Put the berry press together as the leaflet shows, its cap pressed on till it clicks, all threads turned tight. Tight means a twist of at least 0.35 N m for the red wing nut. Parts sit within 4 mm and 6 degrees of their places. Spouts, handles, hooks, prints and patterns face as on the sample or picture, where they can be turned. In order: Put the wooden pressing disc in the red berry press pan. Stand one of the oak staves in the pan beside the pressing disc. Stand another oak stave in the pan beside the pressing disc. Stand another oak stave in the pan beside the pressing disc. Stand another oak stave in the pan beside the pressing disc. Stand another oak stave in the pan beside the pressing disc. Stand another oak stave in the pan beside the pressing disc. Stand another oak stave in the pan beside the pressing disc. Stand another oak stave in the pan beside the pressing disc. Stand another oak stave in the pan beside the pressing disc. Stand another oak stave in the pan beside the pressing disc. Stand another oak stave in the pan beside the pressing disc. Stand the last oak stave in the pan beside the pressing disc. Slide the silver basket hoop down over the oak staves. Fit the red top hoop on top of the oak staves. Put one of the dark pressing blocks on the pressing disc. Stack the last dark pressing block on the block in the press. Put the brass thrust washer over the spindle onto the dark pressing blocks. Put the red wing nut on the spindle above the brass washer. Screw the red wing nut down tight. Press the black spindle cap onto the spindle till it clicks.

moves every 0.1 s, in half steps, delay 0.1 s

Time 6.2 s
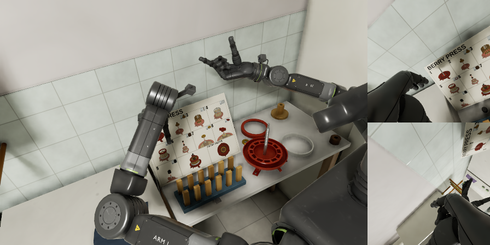C538 R525583459455413518412547503072t515488623i515605624m506544574r490540566l479539560e639642431 L467636416500600500554500416096t515512623i521394624m504394625r487393622l472396602e453627333

R623554657357500590500e514562475
R631578645364502596500e516554474
R635598625370506601500e518546475
R630612602377510606500e518540475
R624624579385514607500e520536475
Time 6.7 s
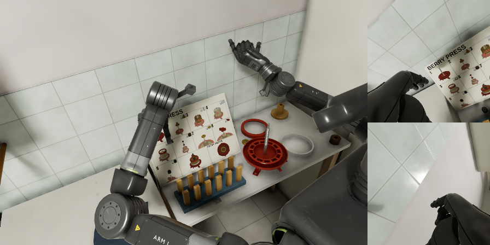C538 R559604499508478597409458498072t515488623i515606624m506544574r490540566l479539560e644655424 L467635416500600500554500416096t515512623i521394624m504394625r487393622l472396602e453627333

R615634552392520605500e520532475
R602634525403526598500e519528477
R590628504409532594500e519524477
R581622488415536585500e519522477
R574608474423536576500e521518478
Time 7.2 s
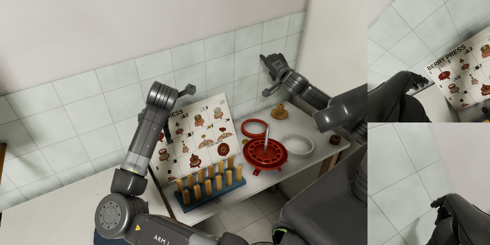C538 R585642508503569573475430567072t515488623i515606624m506544574r490540566l479539560e650662418 L468636416500600500554500416096t515512623i521394624m504394625r487393622l472396602e453627333

R565590464432534562500e523516479
R560574459441530550500e526512478
R556554459449524539500e525506479
R551538461459520530500e527502480
R545526466466514522500e525500484
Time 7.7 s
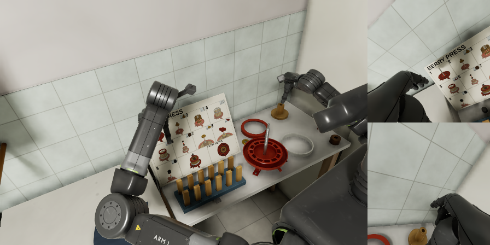C538 R600663498477593530520474594072t515488623i515606624m506544574r490540566l479539560e657665412 L468635416500600500554500416096t515512623i521394624m504394625r487393622l472396602e453627333

R537516469474510518500e523498485
R531508473480506514500
R526502478484504509500
R518502481487502506500
R511498487492500505500
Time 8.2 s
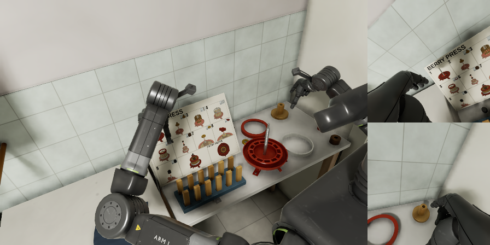C538 R609667491466593513529497596072t515488623i515606624m506544574r490540566l479539560e662664409 L468635416500600500554500416096t515512623i521394624m504394625r487393622l472396602e453627333

hold
hold
R500498496
hold
hold
hold
